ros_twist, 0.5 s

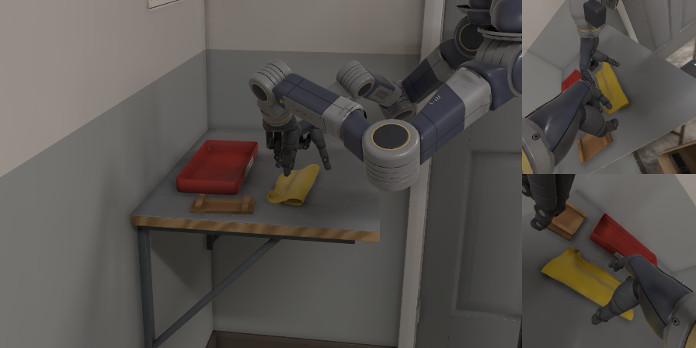R 484 -66 910, 0 0 -100, 100 -5 0, 96, tips 15 -12 123, 24 106 124, 6 106 125, -10 41 66, -21 39 60. L 495 103 956, 0 0 -100, 4 100 0, 12, tips 15 -28 124, 15 -66 126, 6 -43 74, -10 -40 66, -21 -39 60. Base. Camera 309 1471 1417, 17 -93 -33, -98 -18 0

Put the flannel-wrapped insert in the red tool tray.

right_twist: {linear: {x: -0.003, y: 0.002, z: -0.034}, angular: {x: 0.00, y: 0.00, z: 0.00}}
right_gripper: {position: 0.073}
right_thumb: {thumb_x: -0.001, thumb_y: 0.036, thumb_z: 0.003}
right_index: {index_x: 0.001, index_y: -0.030, index_z: 0.003}
right_middle: {middle_x: 0.000, middle_y: -0.031, middle_z: 0.000}
right_ring: {ring_x: 0.000, ring_y: 0.000, ring_z: 0.000}
right_little: {little_x: 0.000, little_y: 0.000, little_z: 0.000}
left_twist: {linear: {x: 0.000, y: 0.000, z: 0.000}, angular: {x: 0.00, y: 0.00, z: 0.00}}
left_gripper: {position: 0.012}
left_thumb: {thumb_x: 0.000, thumb_y: 0.000, thumb_z: 0.000}
left_index: {index_x: 0.000, index_y: 0.000, index_z: 0.000}
left_middle: {middle_x: 0.000, middle_y: 0.000, middle_z: 0.000}
left_ring: {ring_x: 0.000, ring_y: 0.000, ring_z: 0.000}
left_little: {little_x: 0.000, little_y: 0.000, little_z: 0.000}
cmd_vel: {linear: {x: 0.000, y: 0.000}, angular: {z: 0.000}}
